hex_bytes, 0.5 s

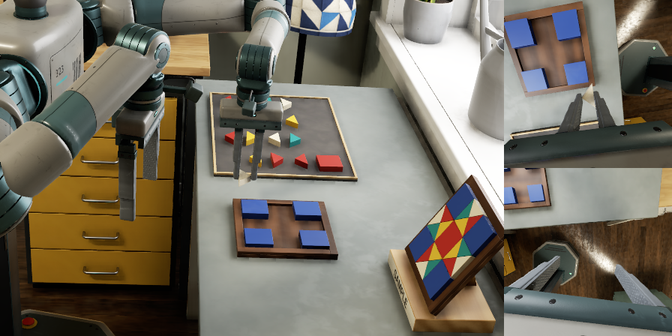R -133 740 1231, 0 100 0, -16 0 -99, 128. L 57 892 1597, -1 100 1, -100 -1 -5, 27. Camera 967, 4 48 88, 100 -8 0

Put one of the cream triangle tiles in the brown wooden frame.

7FD806801800800801000C1378E8BF80C7EC7E0D34
